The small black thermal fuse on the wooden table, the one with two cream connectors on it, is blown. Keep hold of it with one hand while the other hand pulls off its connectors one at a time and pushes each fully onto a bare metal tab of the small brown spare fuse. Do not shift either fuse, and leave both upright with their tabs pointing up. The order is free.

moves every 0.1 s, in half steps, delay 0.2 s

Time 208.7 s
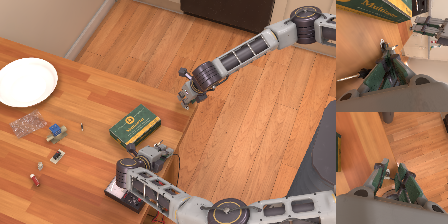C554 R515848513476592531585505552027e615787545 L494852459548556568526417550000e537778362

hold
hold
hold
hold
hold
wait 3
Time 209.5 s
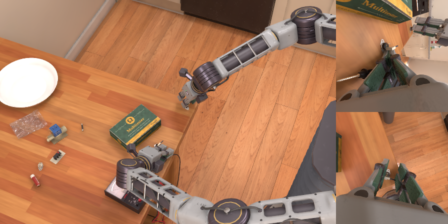C554 R515848513475592531585506552027e615787545 L494852459548556568526417550000e537778363

hold
hold
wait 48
R501516504
R501510502
R501506502
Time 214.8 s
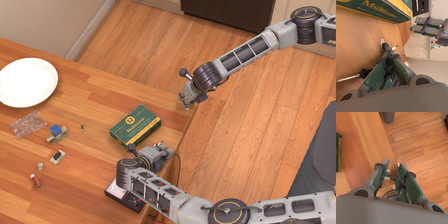C554 R515848513475592531585506552027e615787545 L494852459548556568526417550000e537778362

R501504502501500498511
hold
hold
hold
R496498501
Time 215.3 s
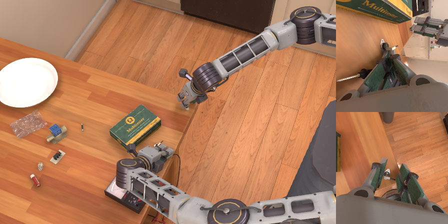C554 R515848513476592531585504552038e615787545 L494852459548556568526417550000e537778362

R496490501
R498478501
R498458501
R494444494498500501508
R476446470495496497500
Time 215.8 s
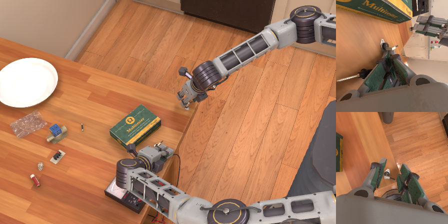C554 R515845513476592531585504552038e615786545 L494852459548556568526417550000e537778362

R458462444491492492500
R445482423489490491500
R440496414489490491500
R440502412489488491500
R438500414487488491500
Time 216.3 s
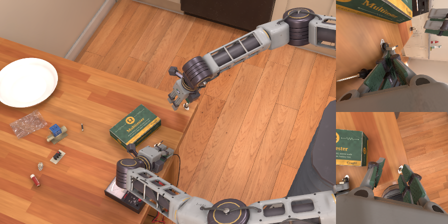C554 R505835497480595523582504557046e603782534 L494852459548556568526417550000e537778362

R441502416487490491500
R444504419487490491500
R449510428489490493500
R460522443491492497500
R477536467
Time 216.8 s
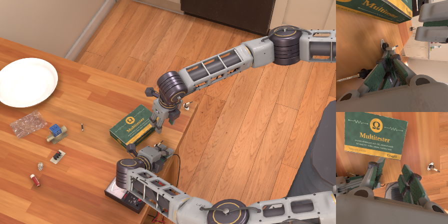C554 R491835477487598511577503564046e592778514 L494852459548556568526417550000e537778362

R492542488498498501492
R500540500
R501534504
R499524504
R497516503
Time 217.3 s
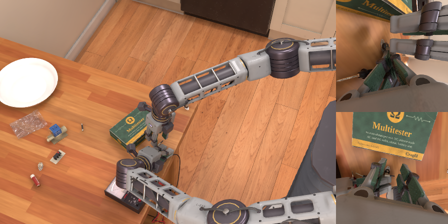C554 R488844470488599508575504566038e588779501 L494852459548556568526417550000e537778362

hold
R499504502
hold
hold
hold
hold
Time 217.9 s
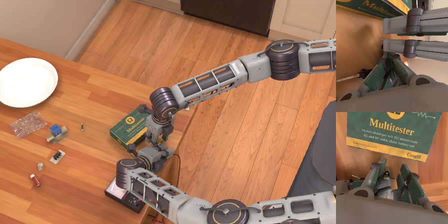C554 R488847470488599508575504566038e588780500 L494852459548556568526417550000e537778362

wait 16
R501502502500494500500
R500502500498488501500
R498502501498484501500
R496502501498482501500
R498502501500486500500
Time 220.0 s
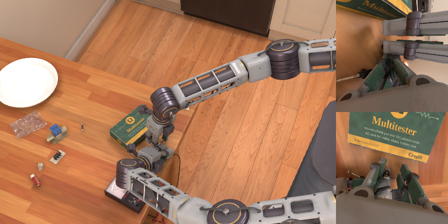C554 R488847470487599507571505570038e589780501 L494852459548556568526417550000e537778362

R500502500500490500500
hold
hold
hold
R500502500500500500461
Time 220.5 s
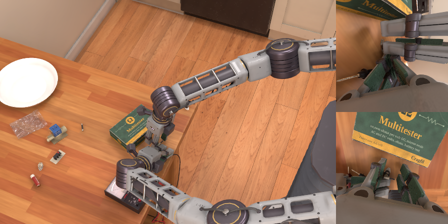C554 R487847470486599505564505576038e589780502 L494852459548556568526417550000e537778362

hold
hold
R502504501
hold
hold
hold
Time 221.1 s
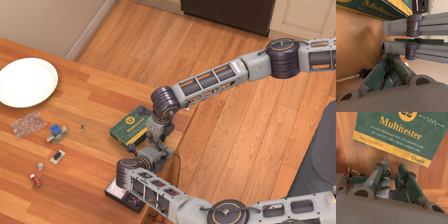C554 R487847469485599505565506576027e589780502 L494852459548556568526417550000e537778362

hold
R502500501
R501498502
R501494502
R501488502 L506546498
R501484502
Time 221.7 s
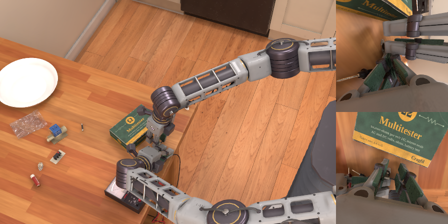C554 R487847470485599505565505576027e589780502 L494852459548556568526417550000e537778362

R501478502
R500476500
R500474500
R500472500
R499478502
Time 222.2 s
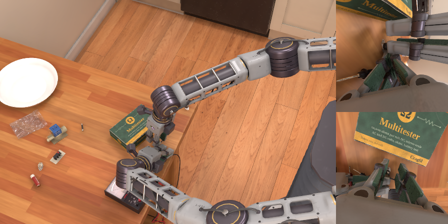C554 R487845469486599506565505576027e589780503 L494852459548556568526417550000e537778361

R500496506
R499502504499500498500
hold
hold
R499494502
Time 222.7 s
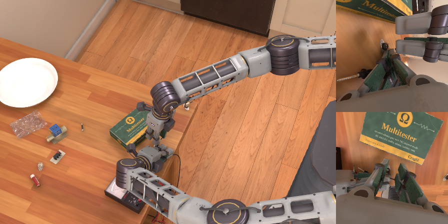C554 R487841470486599505564505576027e589778504 L494852459548556568526417550000e537778362

R500484506
R506474519500504500500
R515472537498508499500
R529480560498512499500
R542494581499516498500
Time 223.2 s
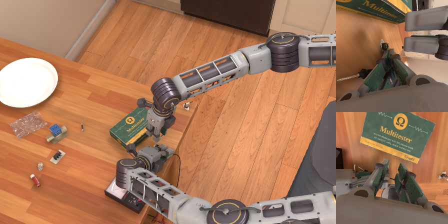C554 R489836473486599505566506575027e590777509 L494852459548556568526417550000e537778362

R548502590499520496500
R549504592499520496500
R549502592499520496500
R551502593499522496500e550516566
R547502586499520498500
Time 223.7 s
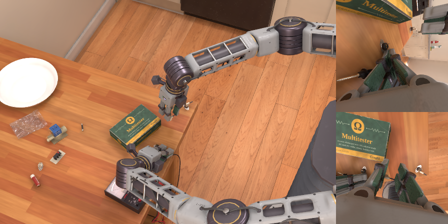C554 R500835493487599507577505564027e598780526 L494852459548556568526417550000e537778362

R539504574499516498500
R530508558499512498500
R521510542499510498500
R513516528
R505522515499504498500
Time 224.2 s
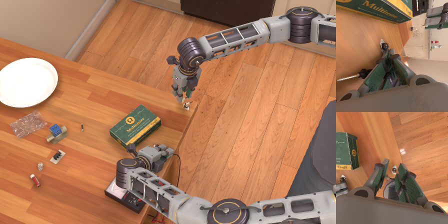C554 R511836512489599508586505552027e610783541 L494852459548556568526417550000e537778362

R500522506
R498514501
R498506501
hold
R499502502
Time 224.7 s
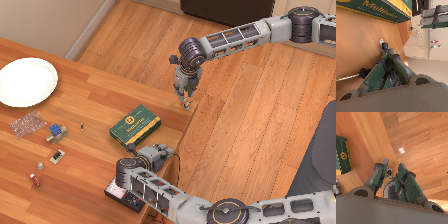C554 R512840514491599508587504549027e612784543 L494852459548556568526417550000e537778362

hold
hold
R498500501
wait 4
R498500499
hold
hold
hold
R498504507500498500500
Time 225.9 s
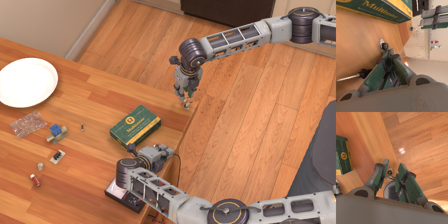C554 R512840514490599508587505549027e612785543 L494852459548556568526417550000e537778362

R499506511
R500510515500498500500
R502510512500498500500
R502510506499498498500
R500508500
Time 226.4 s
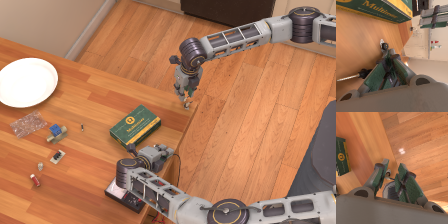C554 R512842516490599508586505551027e613785543 L494852459548556568526417550000e537778362

R499508498
R499508498
hold
hold
hold
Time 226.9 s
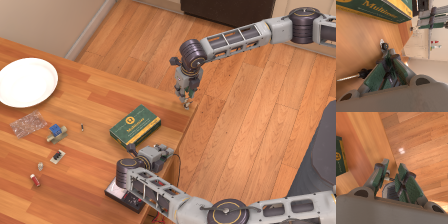C554 R513844516491599508586504551027e613785543 L494852459548556568526417550000e537778362

hold
hold
R501502502
R501504502
hold
R498504501
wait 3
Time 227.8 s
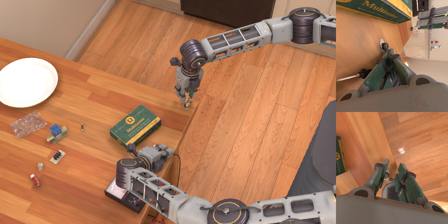C554 R513844516491599508586504551027e613786543 L494852459548556568526417550000e537778362

R498502501
hold
hold
R498502501
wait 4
R500502500
R500504500
hold
R498506501
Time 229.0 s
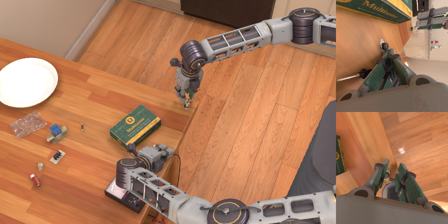C554 R513845516491599508586504551027e613786543 L494852459548556568526417550000e537778362

hold
R498508501
R499508502
R499510502
hold
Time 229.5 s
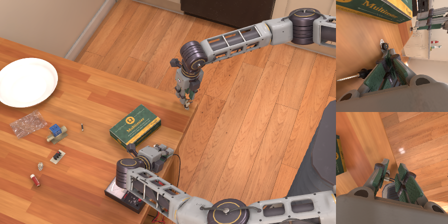C554 R513845516491599507586504551027e613786543 L494852459548556568526417550000e537778362

R498510501
hold
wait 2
R499512502
R499516502
R499520502
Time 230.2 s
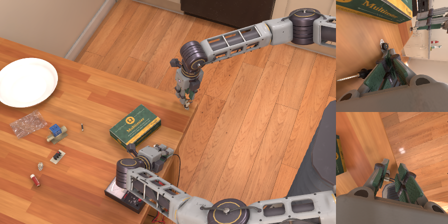C554 R513845516491599507586504551027e613786543 L494852459548556568526417550000e537778362

R498522501
R499522502
R499524502
hold
R498520501
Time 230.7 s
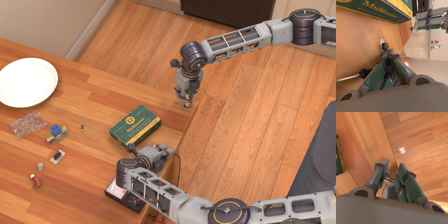C554 R513847516491599506586505551027e613787543 L494852459548556568526417550000e537778363

hold
hold
hold
R501512502
R501506502
R501504502
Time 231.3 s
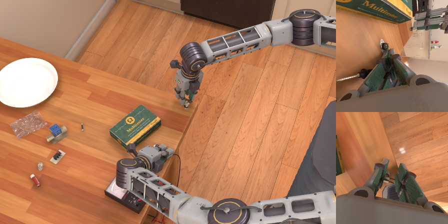C554 R513847516491599507586505551027e613787543 L494852459548556568526417550000e537778362

R498502501502500499511
hold
R498500501
hold
R498496501
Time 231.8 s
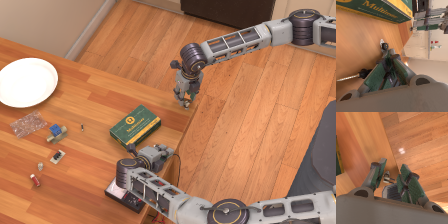C554 R513847516491599508586504551038e613787543 L494852459548556568526417550000e537778362

R498490501
R499480502
R499474502
R498476501500500500462
R497488490506500498500
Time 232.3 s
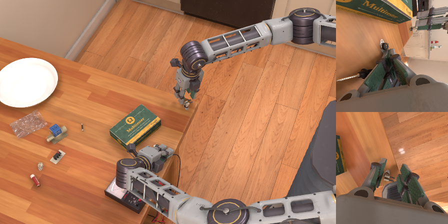C554 R513844516490599508586504551038e613786543 L494852459548556568526417550000e537778362

R493500483510500497500
R491508476511500497500
R491508478511500497500
R496506487508500498500
R497504497
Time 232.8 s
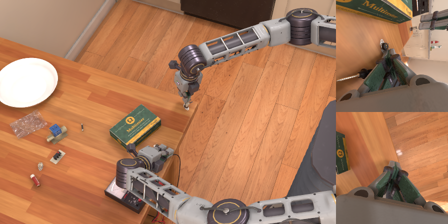C554 R512843512492599515586499551000e610785541 L494852459548556568526417550000e537778362

hold
hold
hold
hold
R499506502
R499510502
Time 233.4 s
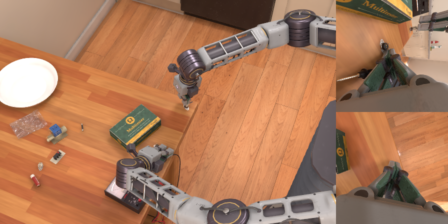C554 R512843511492598517586498551000e609784539 L494852459548556568526417550000e537778362

R499512502
R498510501
R500512500
R500514500
R499516502
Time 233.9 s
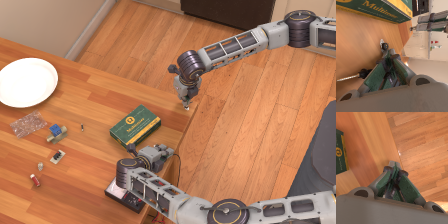C554 R512845511492598517586498551000e609785539 L494852459548556568526417550000e537778362

R499518502
hold
hold
hold
hold
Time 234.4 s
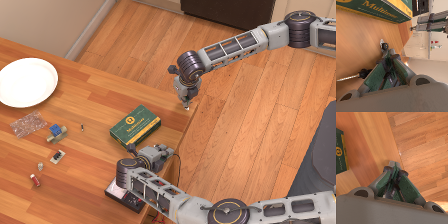C554 R512845510493598516586498551000e609785538 L494852459548556568526417550000e537778362

hold
hold
hold
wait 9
R501510504
R501504504
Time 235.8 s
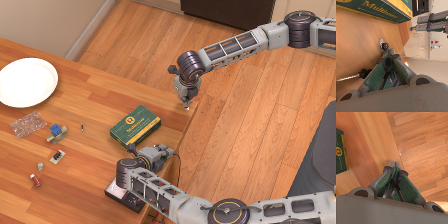C554 R512845510493598516586498551000e609785538 L494852459548556568526417550000e537778362

R499494504
R499480502
R498462501 L506536498
R502448499500498500540 L506526498
R515436500505492503540 L506512500
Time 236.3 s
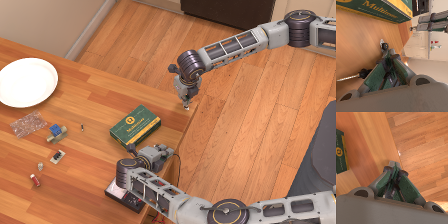C554 R512843511492598517586498551000e609784539 L494852459548556568526417550000e537778362

R532426496509486508540 L506500500
R551428495512480513540 L506484500
R561434494515476514540 L504468499
R565440493515474514534 L499446490e491464497
R565442493515474514500 L494434475498502501540e491452490
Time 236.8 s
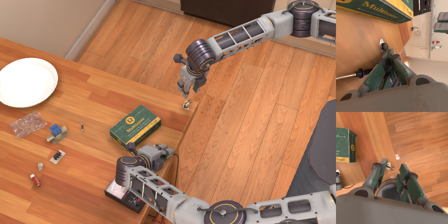C554 R517827510485597521581500559044e614779547 L494851459548558566525419553000e536776360

R556448493514478512500 L502424451498510501540e493454477
R546458494511482509500 L516418437500520500540e498458467
R534470496511484507500 L527418429499528498540
R526476496507488504500 L532420427499532498540
R516486499503494503500 L534430433499530498526
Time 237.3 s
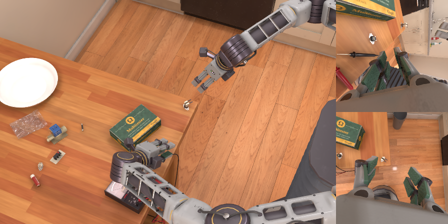C554 R532813509468590528566501575078e626774558 L495834451552559562529420552032e535764351

R511490501502496501500 L529440443501526498500
L525454457499520498500
R504496499500500500500 L518466469499514498500
L513478479499510498500
L509486489
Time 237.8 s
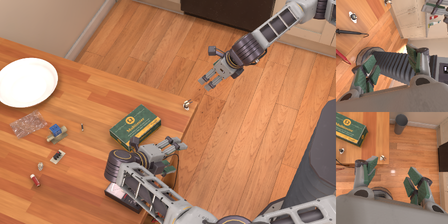C554 R536809508463588529561499579078e629773560 L502817435565558549540419544078e537756341

L505492494500504500500
R502498501
hold
L504498501
hold
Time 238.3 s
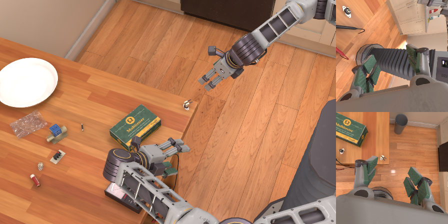C554 R536809508463588529561499579078e629773560 L503814432568558545541419542078e537755340

hold
hold
hold
R504498501
R506496500
R506496500
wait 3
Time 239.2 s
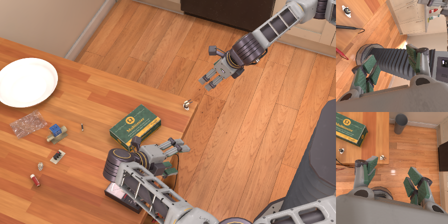C554 R536809508463588529561499579078e629773560 L503814432568558545541419542078e537755340

hold
hold
hold
hold
hold
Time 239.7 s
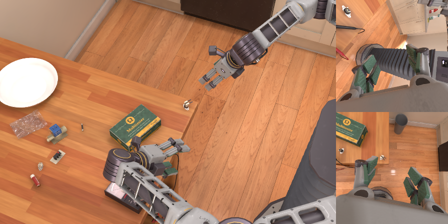C554 R536809508463588529561499579078e629773560 L503814432568558545541419542078e537755340

hold
hold
hold
hold
hold
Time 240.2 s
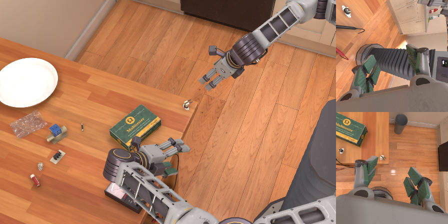C554 R536809508463588529561499579078e629773560 L503814432568558545541419542078e537755340

done
